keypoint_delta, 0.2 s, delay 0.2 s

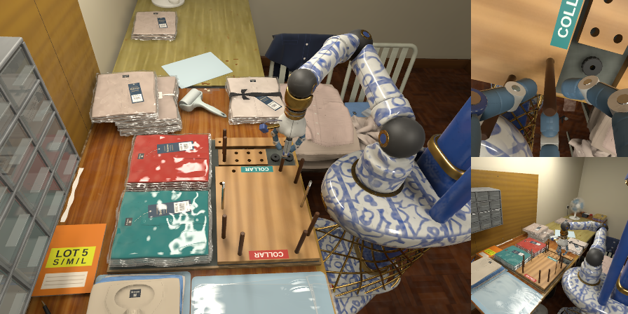R 196 716 679, 0 100 0, 20 0 98, 27, tips 0 -22 146, 18 10 146, -18 11 146. Base. Camera 856, 4 74 67, 100 -5 0

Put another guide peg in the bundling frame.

R490461502499501495501501504t500499500i501501500m499501500
